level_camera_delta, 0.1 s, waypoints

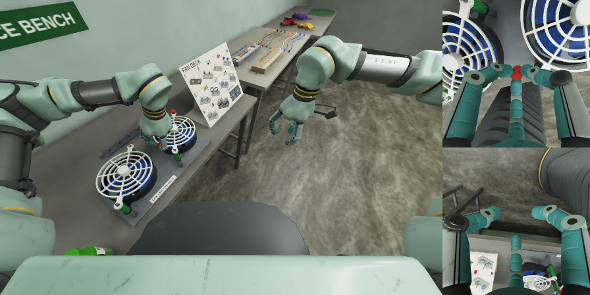R 224 380 359, 0 100 0, -81 0 -59, 50, tips 0 -33 147, 29 17 147, -29 16 147. L -225 412 341, -25 97 5, 38 6 92, 14, tips 0 16 146, 13 -7 146, -13 -7 146. Base. Head 0 52. Camera 588, 0 79 62, 100 0 0

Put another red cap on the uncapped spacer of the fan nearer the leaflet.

R501500500499500500499t500500500i500500500m500500500 L547500507500500499487t500494497i491505495m509504496 B499500500 E502499
